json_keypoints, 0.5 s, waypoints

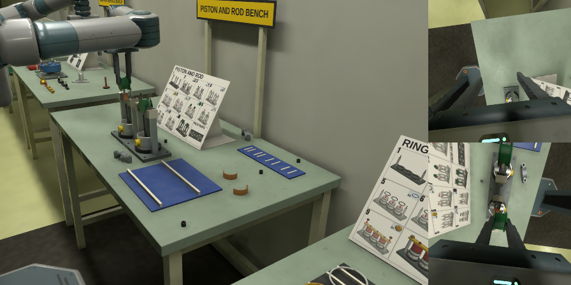R 553 92 253, -1 0 -100, -100 0 1, 33. L 501 379 329, 0 0 -100, 100 3 0, 100. Base. Camera 18 -1355 604, 52 76 -38, 83 -56 1
{"right": {"points": [554.2, 91.8, 373.2, 580.0, 92.1, 253.1, 526.8, 92.0, 253.4]}, "left": {"points": [501.5, 379.2, 448.6, 561.1, 380.7, 328.5, 441.5, 377.3, 328.7]}, "base": [0.0, 0.0, 0.000]}

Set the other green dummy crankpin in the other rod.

{"right": {"points": [564.9, 92.4, 360.2, 586.5, 92.8, 240.2, 543.3, 92.6, 240.2]}, "left": {"points": [500.9, 379.9, 448.5, 560.6, 381.4, 328.5, 441.0, 378.0, 328.6]}, "base": [-0.1, 0.1, 0.000]}
